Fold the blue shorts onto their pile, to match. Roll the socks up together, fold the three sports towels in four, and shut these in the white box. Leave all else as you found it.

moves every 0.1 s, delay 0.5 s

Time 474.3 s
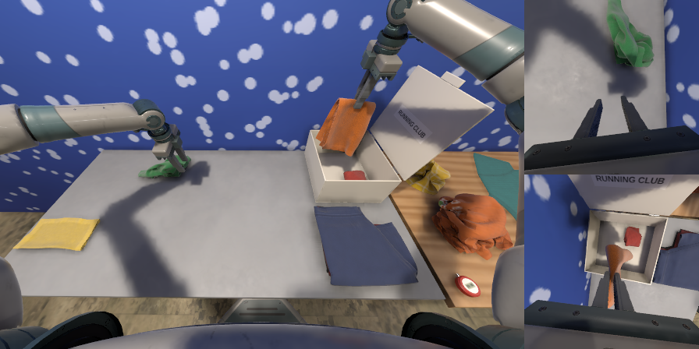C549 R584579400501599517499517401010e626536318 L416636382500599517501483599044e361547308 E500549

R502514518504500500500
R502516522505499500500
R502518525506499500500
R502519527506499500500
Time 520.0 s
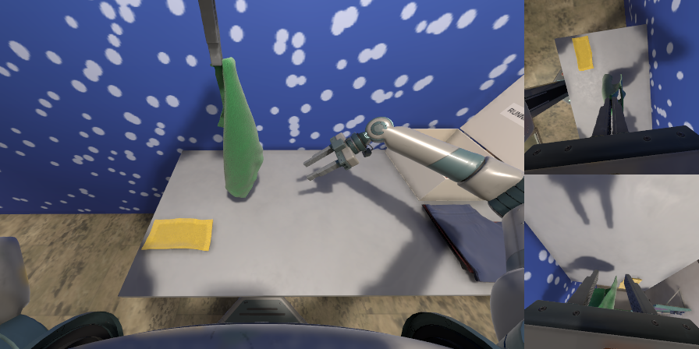C549 R543629366429571500501500400060e642579298 L473537371500600500499500600004e409493320 E500549

hold
hold
hold
hold
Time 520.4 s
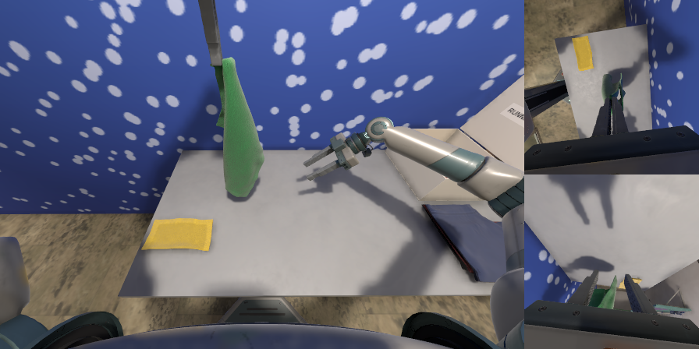C549 R543629366429571500501500400060e642579298 L473537371500600500499500600004e409493320 E500549

hold
hold
hold
hold
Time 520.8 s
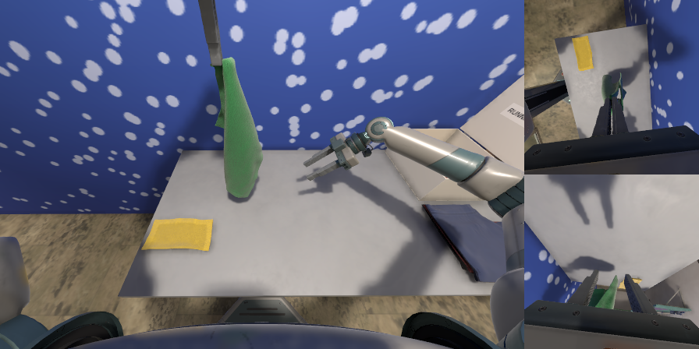C549 R543629366429571500501500400060e642579298 L473537371500600500499500600004e409493320 E500549

hold
hold
hold
hold
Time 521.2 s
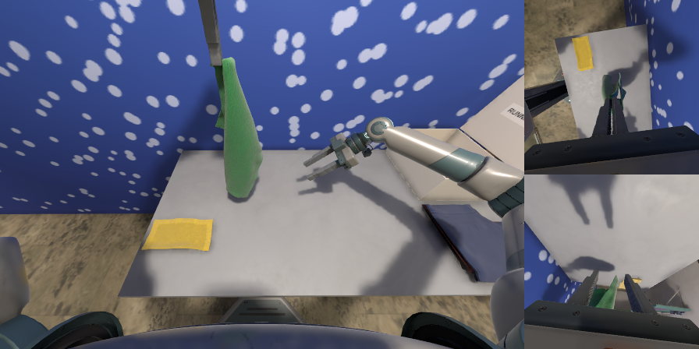C549 R543629366429571500501500400060e642579298 L473537371500600500499500600004e409493320 E500549

hold
hold
R497499499500500501500 L498498498500503500500
R495499499500500502500 L498497498500506500500
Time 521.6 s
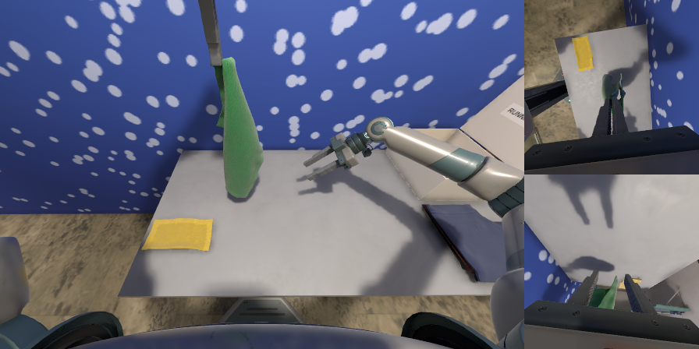C549 R543629366429571500501500400060e642579298 L473537371500600500499500600004e409493320 E500549

R493499499500500504500 L499496499500510500500
R493498499500500505500 L499496499501511500500
R492498500500500505500 L499496499501513500500
R491498500500500505500 L499495498500514500500
R490498500500500505500 L498495498500515500500e504497499
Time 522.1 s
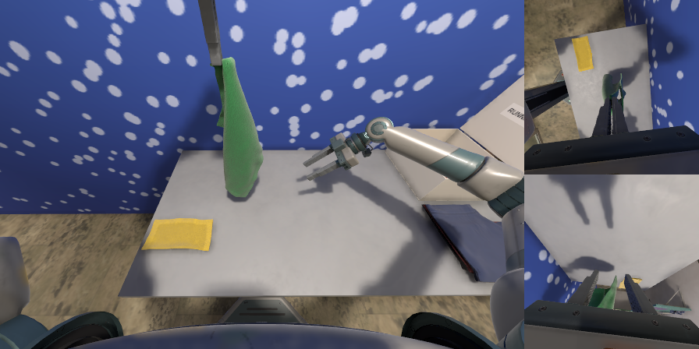C549 R543629366428570500501500400060e642580298 L473536371500600500502500600004e409493320 E500549

R490498500500500506503 L499494498500516500500e505492496
R490497500500500507500 L499494498500517500500e504493496
R490497499500500507500 L499494498500517500500e504499500
R489498499500500507500 L499494499500518500500e504503503
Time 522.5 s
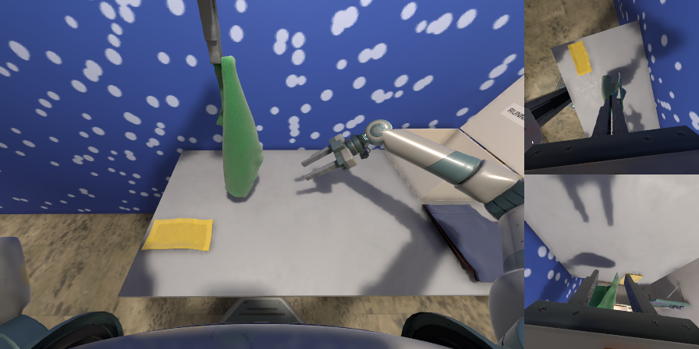C549 R540629367424565500501500400060e641582298 L473535371500600500518500598004e409494320 E500549

R488497500500500507500 L499494499500519500500e504503503
R488497500500500507500 L499494499500519500500e504498500
R488497500500500508500 L499494499500519499500e504495497
R488497500500500508500 L499493498500519499500e504496498
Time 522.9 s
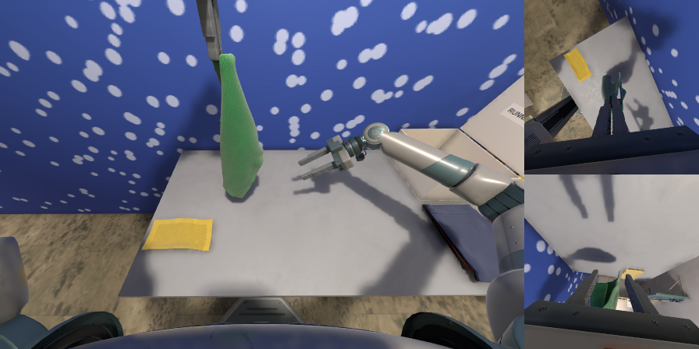C549 R537628367419559499501500400063e640585298 L473533371500600500537500593004e410491319 E500549

R488498499500500508500 L499493498500520500500e504499500
R488497500500500507500 L498494498500520500500e505498500
R488498500500500507503 L498494499500520500500e505495498
R488497500500500508500 L499494499500520500500e505496498
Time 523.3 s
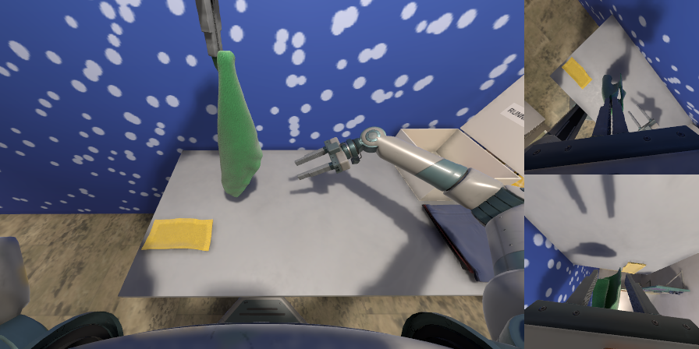C549 R533628367414551499501500400063e639589297 L473532371500600500558500581004e411491318 E500549

R488497500500500508500 L499493498501519500500
R489497499500500508500 L499494498500519500500
R489497500501501507500 L498494498500518500500e504499501
R489498500500500507500 L498494499500518500500e506495498
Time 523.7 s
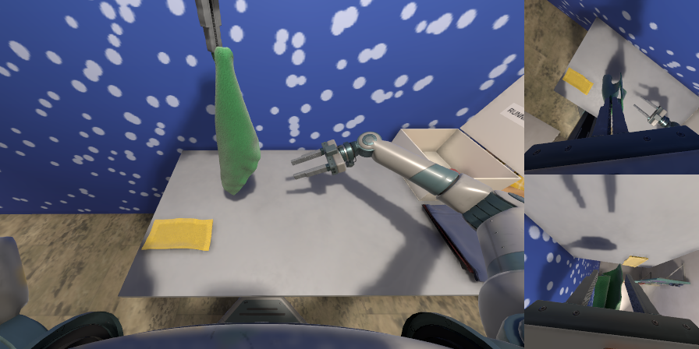C549 R529627368410543499501500400066e637593297 L473529371500600500576500565004e412489317 E500549

R490497500500500507500 L499494498500518500500e505495497
R491497499500500506500 L499494498500517500500e505499500
R491497499500500506503 L499495499500516499500
R491498500500500506500 L499495499500515500500
